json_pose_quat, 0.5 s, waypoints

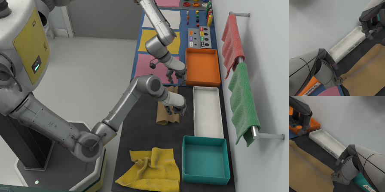R 693 -35 58, 6 0 -100, 100 3 6, 16, tips 15 28 134, 16 74 135, 7 47 81, -11 43 71. L 698 149 59, 5 -1 -100, -99 15 -5, 17, tips 15 -28 134, 16 -73 135, 7 -48 80, -11 -44 71. Base. Camera 608 -766 1036, -5 64 -77, 100 7 0
{"right": {"position": [0.693, -0.035, 0.058], "rotation": [0.022, 0.695, 0.718, 0.018], "gripper": 0.016, "thumb": [0.015, 0.028, 0.134], "index": [0.016, 0.074, 0.135], "middle": [0.007, 0.047, 0.081], "ring": [-0.011, 0.043, 0.071]}, "left": {"position": [0.698, 0.149, 0.059], "rotation": [0.016, -0.652, 0.758, -0.019], "gripper": 0.017, "thumb": [0.015, -0.028, 0.134], "index": [0.016, -0.073, 0.135], "middle": [0.007, -0.048, 0.080], "ring": [-0.011, -0.044, 0.071]}, "base": [0.000, 0.000, 0.000]}

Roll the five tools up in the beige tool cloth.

{"right": {"position": [0.693, -0.036, 0.076], "rotation": [0.018, 0.695, 0.718, 0.014], "gripper": 0.023, "thumb": [0.014, 0.023, 0.134], "index": [0.016, 0.078, 0.135], "ring": [-0.011, 0.044, 0.071]}, "left": {"position": [0.698, 0.148, 0.078], "gripper": 0.023, "thumb": [0.014, -0.023, 0.134], "index": [0.016, -0.078, 0.135]}}
